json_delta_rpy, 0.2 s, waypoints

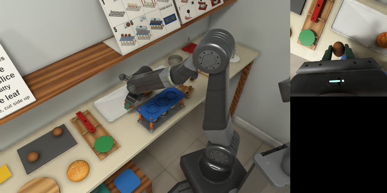R 446 295 152, 27 33 -91, 77 -64 0, 40. Base. Camera -302 415 935, 69 -19 -70, -32 -95 -5

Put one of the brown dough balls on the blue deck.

{"arm": {"position": {"x": 4.7, "y": -53.2, "z": 9.5}, "rotation": {"roll": -0.1, "pitch": 0.0, "yaw": -0.8}, "grip": 0.34}, "base": {"forward": -0.1, "left": 0.0, "turn_left": 0.0}}
